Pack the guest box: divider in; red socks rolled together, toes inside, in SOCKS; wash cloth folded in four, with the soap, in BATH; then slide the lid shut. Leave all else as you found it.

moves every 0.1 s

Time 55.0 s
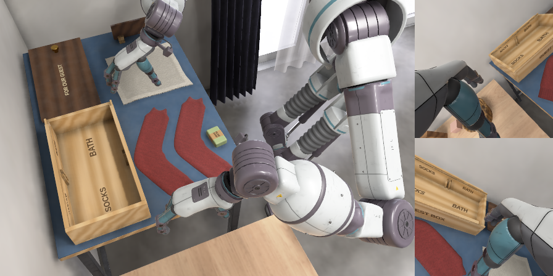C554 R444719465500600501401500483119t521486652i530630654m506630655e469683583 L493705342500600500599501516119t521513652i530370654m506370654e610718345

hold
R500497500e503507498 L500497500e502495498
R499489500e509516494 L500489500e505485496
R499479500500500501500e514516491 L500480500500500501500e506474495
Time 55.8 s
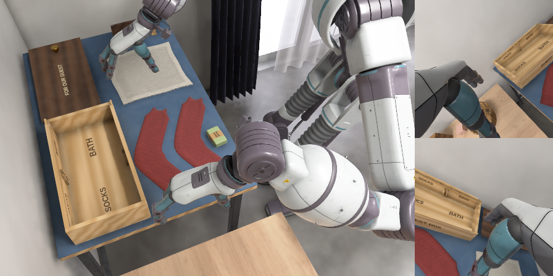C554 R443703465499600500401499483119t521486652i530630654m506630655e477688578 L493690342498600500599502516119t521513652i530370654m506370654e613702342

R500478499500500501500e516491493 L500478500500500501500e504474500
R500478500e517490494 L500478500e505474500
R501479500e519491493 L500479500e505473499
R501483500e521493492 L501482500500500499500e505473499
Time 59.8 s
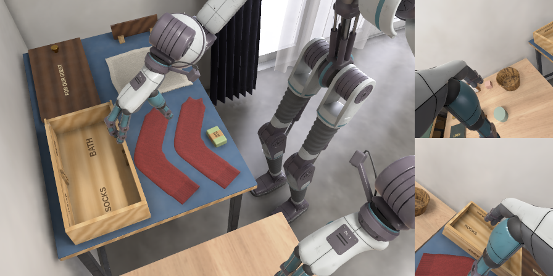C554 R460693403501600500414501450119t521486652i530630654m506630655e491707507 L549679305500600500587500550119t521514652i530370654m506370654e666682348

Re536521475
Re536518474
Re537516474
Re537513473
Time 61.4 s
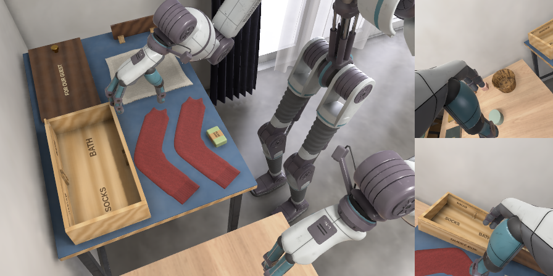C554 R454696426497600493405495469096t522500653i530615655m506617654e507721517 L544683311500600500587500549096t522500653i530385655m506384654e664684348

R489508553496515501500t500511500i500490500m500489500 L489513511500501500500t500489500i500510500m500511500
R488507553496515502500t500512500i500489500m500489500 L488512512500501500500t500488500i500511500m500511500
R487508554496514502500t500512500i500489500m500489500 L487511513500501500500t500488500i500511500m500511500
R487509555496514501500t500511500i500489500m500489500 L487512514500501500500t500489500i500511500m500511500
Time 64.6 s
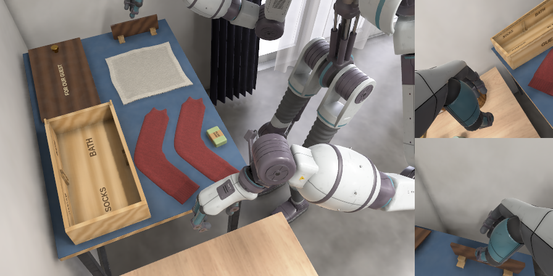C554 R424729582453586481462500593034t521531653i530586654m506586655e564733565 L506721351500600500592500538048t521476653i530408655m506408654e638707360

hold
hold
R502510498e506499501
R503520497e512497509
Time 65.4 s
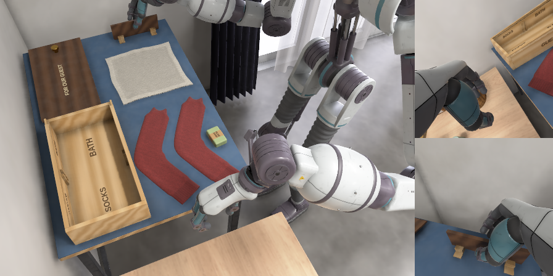C554 R426742580454587481462500593035t521531653i530586654m506586655e571731569 L506720351500600500592500538048t521476653i530408655m506408654e638707360

R502515497 L500501500
hold
hold
Rt500502500i500499500m500498500
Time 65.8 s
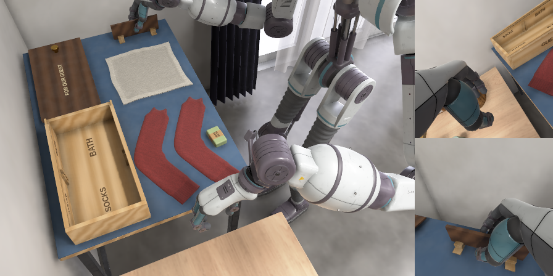C554 R426744580454587481462500593035t521531653i530586654m506586655e573732567 L506721351500600500592500538048t521476653i530408655m506408654e638707360

R500500500t500505500i500496500m500494500
Rt500505500
Rt500505500i500496500m500494500
Rt500504500i500496500m500494500
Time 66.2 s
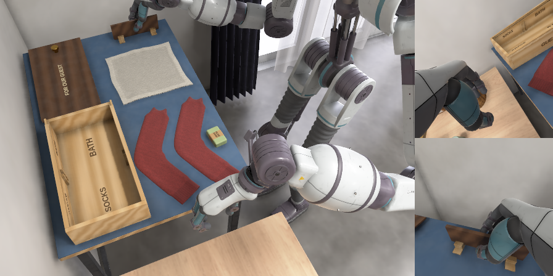C554 R426744580454587481462500593025t521535653i530582654m506580655e573732567 L506721351500600500592500538048t521476653i530408655m506408654e638707360

Rt500504500i500496500m500494500
Rt500504500i500495500m500494500
Rt500504500i500495500m500494499
Rt500504500i500495500m500494499
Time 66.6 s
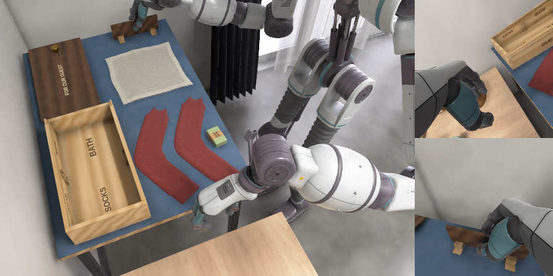C554 R426744580454587481462500593012t522541653i530576655m506571654e573732567 L506721351500600500592500538048t521476653i530408655m506408654e638707360

Rt500504500i500495500m500495500
Rt500504500i500495500m500496500
Rt500499500i500495500m500501500
Ri500495500
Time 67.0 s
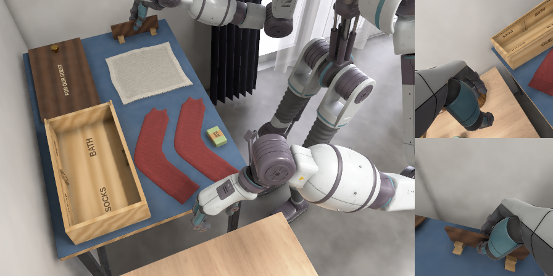C554 R426744580454587481462500593007t522543654i530571655m506569655e573732567 L506721351500600500592500538048t521476653i530408655m506408654e638707360

Ri500495500
Rt500502500i500498500m500499500
Rt501515496i500492497m500495498
Rt503528490i500485493m500491496
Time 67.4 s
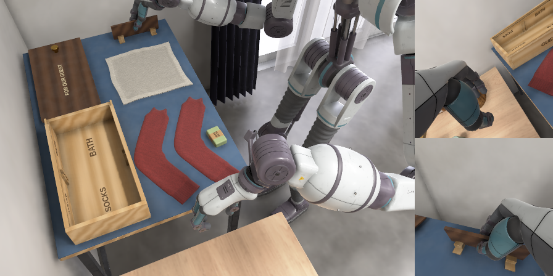C554 R426744580454587481462500593004t522544653i530567655m506569654e573732567 L506721351500600500592500538048t521476653i530408655m506408654e638707360

Rt504536484i499478489m501488494
Rt504533485
Rt503533485i497477489m501488494
Ri496478489
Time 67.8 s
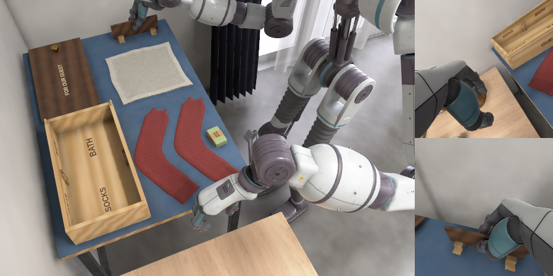C554 R426745580454587481463500593002t523545653i533567654m507568654e573732567 L506721351500600500592500538048t521476653i530408655m506408654e638707360

hold
hold
R500489500
R501478500
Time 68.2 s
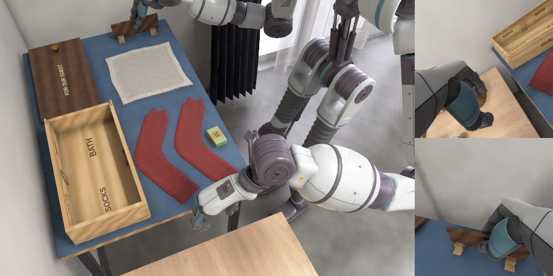C554 R426742580453586481462500593001t520546652i528567654m506568654e573732567 L506721351500600500592500538048t521476653i530408655m506408654e638707360

R500471500 L500500500
R500474500e490497508
R499484500
R500494500t506532486i501477489
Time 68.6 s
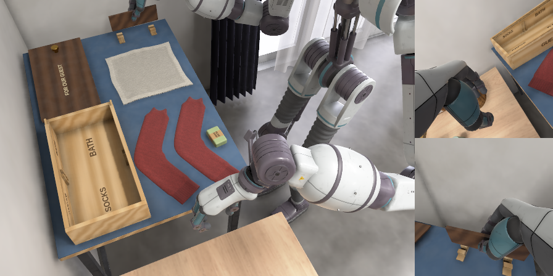C554 R426733580453586481462500593001t520546652i528567654m506568654e569731570 L506721351500600500592500538048t521476653i530408655m506408654e638707360

hold
hold
R498490479
R496482459
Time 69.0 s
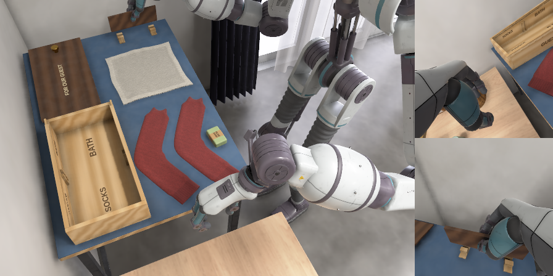C554 R426731574453586481462500593001t522546652i532567654m506568654e568732568 L506720351500600500592500538048t521476653i530408655m506408654e638707360

R495477447e478506478
R495479446e477505479
R495480447e476505476
R496482447e475503483
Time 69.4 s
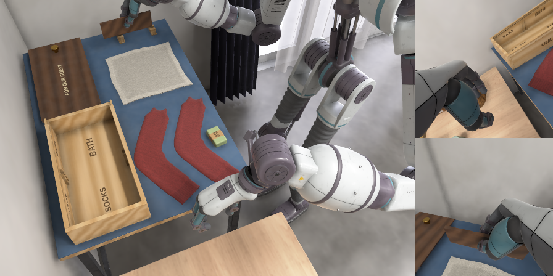C554 R424723555453586482463500593001t522546652i532567654m506568654e559734559 L506721351500600500592500538048t521476653i530408655m506408654e638707360

R496484446e474500489
R495487446e473499491
R495491444e475500481
R496495444500499499500e478501472
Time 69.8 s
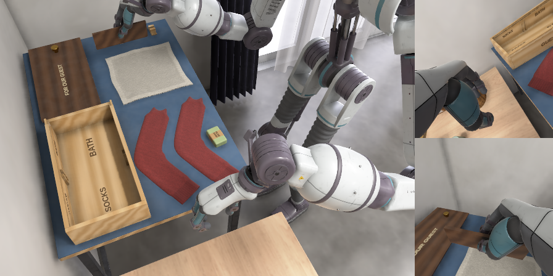C554 R422718530453587482463500593001t522546652i532567654m506568654e549734553 L506721351500600500592500538048t521476653i530408655m506408654e638707360

R496495443e479501471
R496495444e474497485
R495497445e473496485
R495497446e477497475
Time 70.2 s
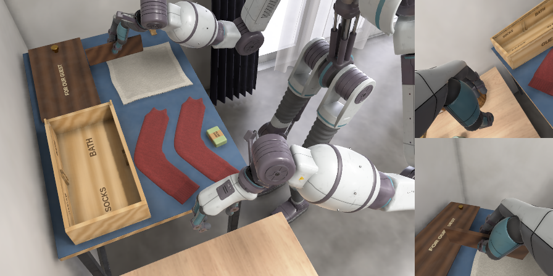C554 R421716507454587482463499593001t522546652i532567654m506568654e538733544 L506721351500600500592500538048t521476653i530408655m506408654e638707360

R496497444e482498464
R496496443e484497462
R496496443e485496461
R496496444t505533486i497477489e486495461
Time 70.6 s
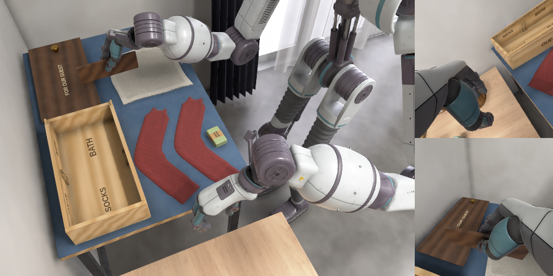C554 R419715484454587481463500593001t522546652i532567654m506568654e531732528 L506721351500600500592500538048t521476653i530408655m506408654e638707360

R496497445499499500500e487494461
R496497445e488492461
R496498445e488491461
R496498444e489489461
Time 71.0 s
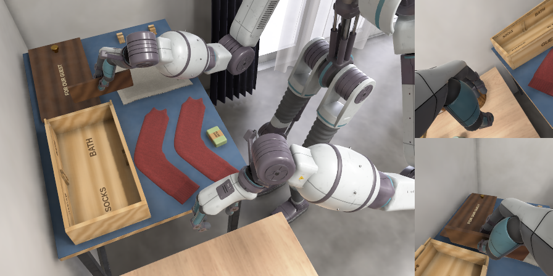C554 R417714464454587481462500593001t522546653i530567654m506568654e526729512 L506721351500600500592500538048t521476653i530408655m506408654e638707360

R497500446e490488462
R497499448500500500500e489486465
R497501451500500499500e483485472
R496502453500501498500e477483478
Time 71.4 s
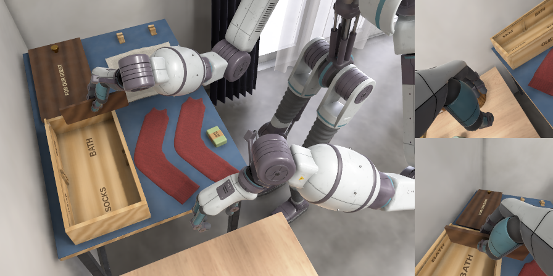C554 R415715439455587482463500593001t522546653i530567654m506568654e520723498 L506721351500600500592500538048t521476653i530408655m506408654e638707360

R496503455e475481481
R496503455500501498500e476480480
R497504455e474478480
R497504454500501498500e473475480
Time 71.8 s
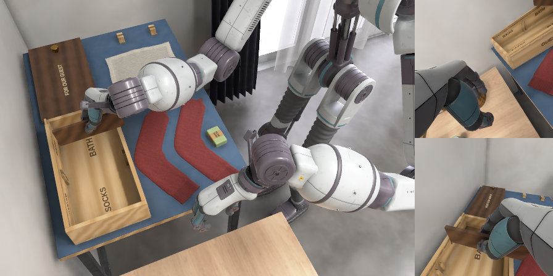C554 R414717420456588483465500594001t522546653i530567654m506568654e510715489 L506721351500600500592500538048t521476653i530408655m506408654e638707360

R497503454500501498500e469471481
R497502457e470469482
R498503474500500499500e481480490
R499500491e492492496
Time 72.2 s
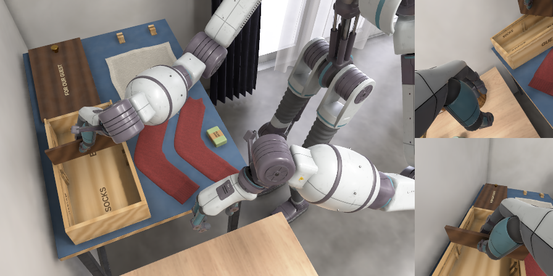C554 R412718406457589485466499594001t522546653i530567654m506568654e499704482 L506721351500600500592500538048t521476653i530408655m506408654e638707360

hold
hold
hold
hold
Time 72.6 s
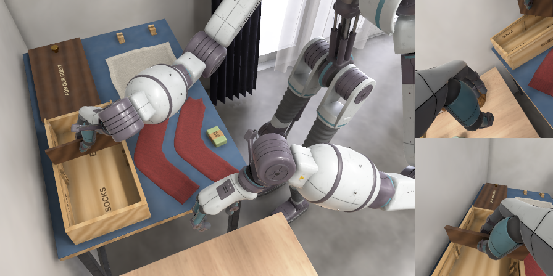C554 R413718406457589484466500594001t522546653i530567654m506568654e499704483 L506721351500600500592500538048t521476653i530408655m506408654e638707360

R501505501500499499500
R502509502499498498500
R502512502
R500511501
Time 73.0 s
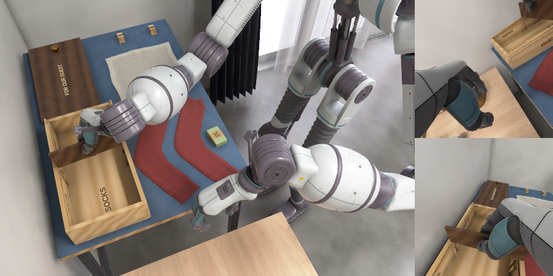C554 R413722407459590483464502593001t522546653i530567654m506568654e500705484 L506721351500600500592500538048t521476653i530408655m506408654e638707360

R497507499
R496505498t506533486
R498505499500500502500
R501508500499500504500
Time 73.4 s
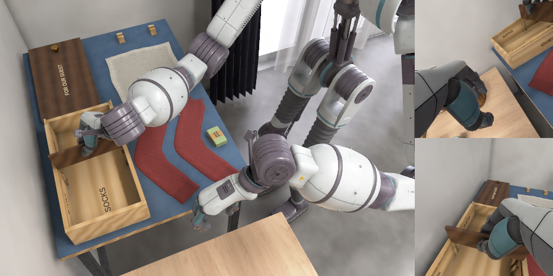C554 R413723406459589483464501593001t522546653i530567654m506568654e500706484 L506721351500600500592500538048t521476653i530408655m506408654e638707360

R502512501498500504500
R503514502498500504500
R503516501
R502518500
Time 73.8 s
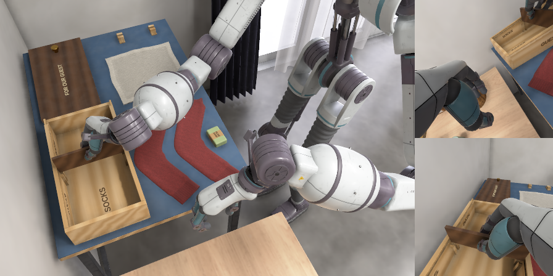C554 R413730407454587481464501593001t522546653i530567654m506568654e504709487 L506721351500600500592500538048t521476653i530408655m506408654e638707360

R501513500
R500505500
hold
hold
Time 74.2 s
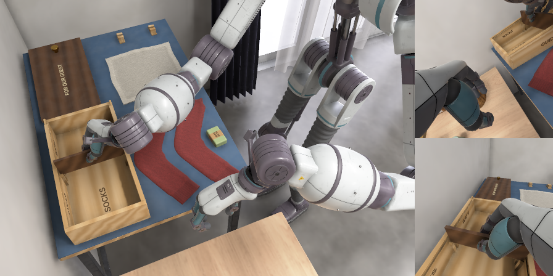C554 R413732407454587481464501593001t522546653i530567654m506568654e505710487 L506721351500600500592500538048t521476653i530408655m506408654e638707360

R501512500e500502503
R501525500
R501534500
R501530500t504525490i499482492m500491496
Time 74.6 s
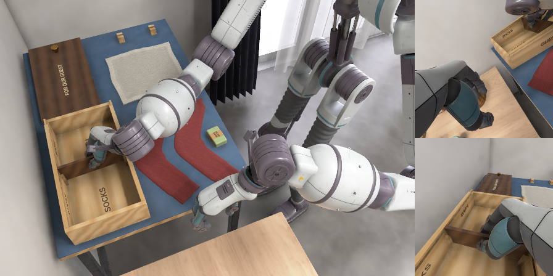C554 R413742407454587481464501593001t522546653i530567654m506568654e506711487 L506721351500600500592500538048t521476653i530408655m506408654e638707360

R501518500t501509498i499494498m500497499
Rt500499500i500501500m500501500
R500501500
hold
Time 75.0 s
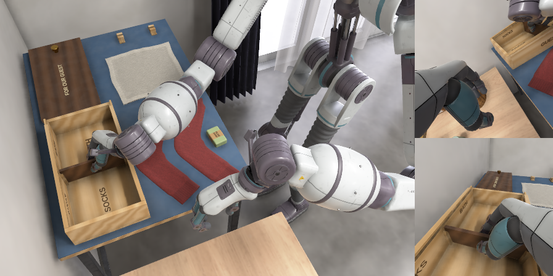C554 R414745407454587481464501593006t522543653i531569655m506570654e507712487 L506721351500600500592500538048t521476653i530408655m506408654e638707360

Rt500500499i500501500m500501500
Rt500498500i500503500m500503500
Rt500493500i500509500m500507500
Rt499489500i499512499m500511499
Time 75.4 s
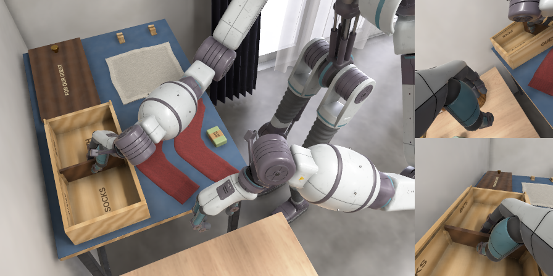C554 R414746407454587481464501593014t522540653i531575655m506575654e507712487 L506721351500600500592500538048t521476653i530408655m506408654e638707360

Ri499511500m500510500
Rt499495500
hold
hold
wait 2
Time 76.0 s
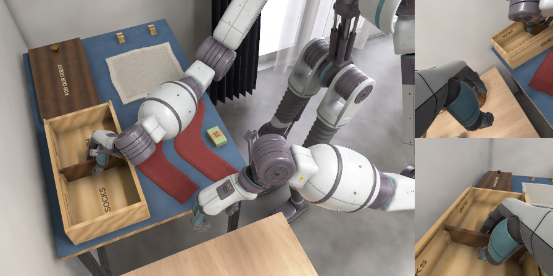C554 R414745407454587481464501593030t521533653i530583655m506583654e507712488 L506721351500600500592500538048t521476653i530408655m506408654e638707360

R503483501
R506466502e494498503
R508455504e492496504
R510459506t500498500i500502500m500502500e493497504
